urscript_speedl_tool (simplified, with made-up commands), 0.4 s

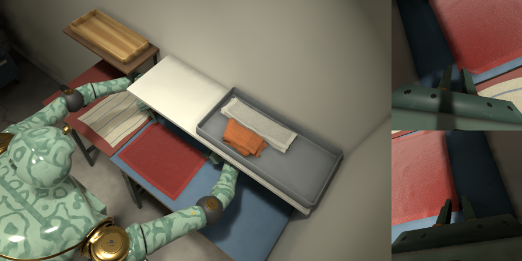R 109 1140 611, -49 79 37, 61 0 79, 25. L -121 1141 790, 42 83 -38, -90 34 -27, 23. Base. Camera 1960, 4 84 54, 100 -5 0

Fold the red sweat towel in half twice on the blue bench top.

right: speedl(in_tool([0.006, -0.020, -0.022, 0.00, -0.05, 0.00]), a=5)
right: rq_move(186)
left: speedl(in_tool([0.035, 0.004, -0.010, 0.10, 0.14, -1.15]), a=5)
left: rq_move(191)
set_base([0.000, 0.000, 0.000])
